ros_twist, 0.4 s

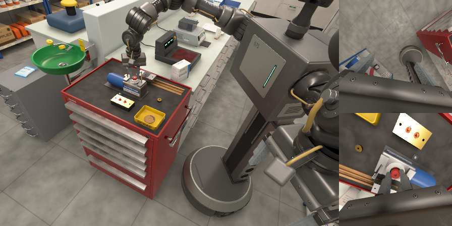R 615 -247 998, 0 0 -100, 100 5 0, 24. L 420 478 1256, 0 0 -100, 0 -100 0, 110. Camera 664 564 1576, -22 -66 -72, -97 21 10

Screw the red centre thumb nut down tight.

right_twist: {linear: {x: 0.000, y: 0.000, z: 0.000}, angular: {x: 0.00, y: 0.00, z: -2.17}}
right_gripper: {position: 0.000}
left_twist: {linear: {x: 0.000, y: 0.000, z: 0.000}, angular: {x: 0.00, y: 0.00, z: 0.00}}
left_gripper: {position: 0.110}
